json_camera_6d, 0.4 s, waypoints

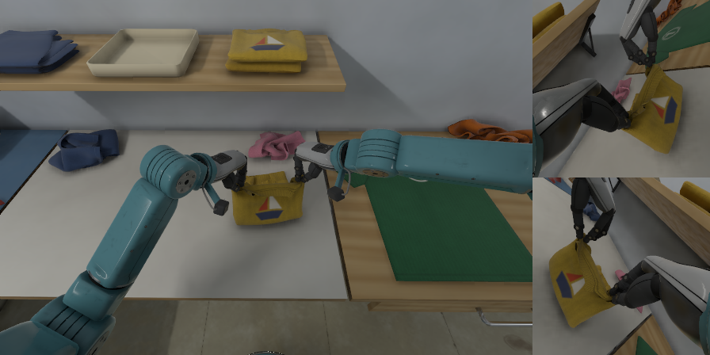R 88 -3 606, -13 52 84, -63 -70 34, 0, tips 13 39 125, 25 47 125, 5 54 126. L -65 17 590, 10 52 85, -50 77 -41, 0, tips 12 -38 125, 17 -53 126, 4 -54 125. Base. Head 0 50. Camera 604, 0 -65 -76
{"right": {"position": [0.088, -0.003, 0.606], "rotation": [-0.767, 0.486, -0.420, -0.629, -0.700, 0.339], "gripper": 0.000, "thumb": [0.013, 0.039, 0.125], "index": [0.025, 0.047, 0.125], "middle": [0.005, 0.054, 0.126]}, "left": {"position": [-0.065, 0.017, 0.590], "rotation": [0.862, 0.381, -0.336, -0.497, 0.767, -0.406], "gripper": 0.000, "thumb": [0.012, -0.038, 0.125], "index": [0.017, -0.053, 0.126], "middle": [0.004, -0.054, 0.125]}, "base": [0.000, 0.000, 0.000], "head": [-0.001, 0.867]}

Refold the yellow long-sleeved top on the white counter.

{"right": {"position": [0.076, -0.021, 0.693], "rotation": [-0.815, 0.441, -0.376, -0.571, -0.495, 0.655], "gripper": 0.000, "thumb": [0.018, 0.063, 0.115], "index": [0.020, 0.036, 0.119], "middle": [0.005, 0.045, 0.122]}, "left": {"position": [-0.078, 0.000, 0.677], "rotation": [0.940, 0.258, -0.224, -0.337, 0.582, -0.740], "gripper": 0.000, "thumb": [0.017, -0.062, 0.116], "index": [0.019, -0.037, 0.119], "middle": [0.005, -0.048, 0.123]}, "base": [0.000, 0.000, 0.000], "head": [-0.001, 0.864]}
